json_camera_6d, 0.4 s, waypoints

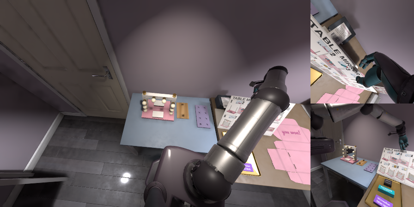R 741 -39 794, 39 84 38, 14 -46 87, 32, tips 15 23 125, 24 70 125, 7 71 125, -10 41 66, -21 39 60. Base. Camera 946, 0 -53 -85
{"arm": {"position": [0.741, -0.039, 0.794], "rotation": [-0.911, 0.284, 0.298, 0.141, -0.464, 0.874], "gripper": 0.032, "thumb": [0.015, 0.023, 0.125], "index": [0.024, 0.070, 0.125], "middle": [0.007, 0.071, 0.125], "ring": [-0.010, 0.041, 0.066], "little": [-0.021, 0.039, 0.060]}, "base": [0.000, 0.000, 0.000]}

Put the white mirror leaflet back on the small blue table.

{"arm": {"position": [0.755, -0.008, 0.809], "rotation": [-0.909, 0.288, 0.302, 0.144, -0.463, 0.874], "gripper": 0.020, "thumb": [0.015, 0.031, 0.125], "index": [0.024, 0.065, 0.125], "middle": [0.007, 0.066, 0.125], "ring": [-0.010, 0.041, 0.067], "little": [-0.021, 0.039, 0.060]}, "base": [0.000, 0.000, 0.000]}
